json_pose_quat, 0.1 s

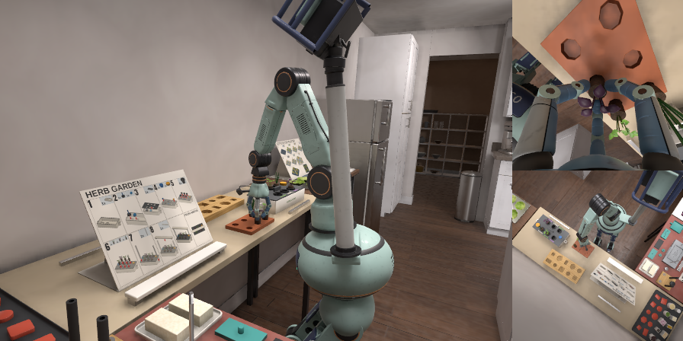R 272 -157 50, 1 0 -100, 17 -98 0, 27, tips 0 -21 146, 18 10 146, -19 11 145. Base. Camera -86 1150 517, 27 -94 -19, -96 -28 3
{"arm": {"position": [0.272, -0.157, 0.050], "rotation": [0.001, 0.996, 0.087, 0.003], "gripper": 0.027, "thumb": [0.000, -0.021, 0.146], "index": [0.018, 0.010, 0.146], "middle": [-0.019, 0.011, 0.145]}, "base": [0.000, 0.000, 0.000]}

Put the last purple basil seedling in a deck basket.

{"arm": {"rotation": [0.000, 0.996, 0.088, 0.002], "gripper": 0.010, "thumb": [0.000, -0.017, 0.145], "index": [0.014, 0.008, 0.145], "middle": [-0.015, 0.008, 0.144]}}
